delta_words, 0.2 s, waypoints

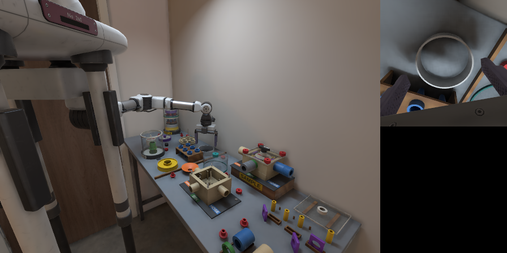R 89 424 979, -1 100 0, 93 0 -37, 110. Base. Camera 491, -1 31 95, 100 2 0

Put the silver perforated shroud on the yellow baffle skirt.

R right 1 down 5 tipaway 0
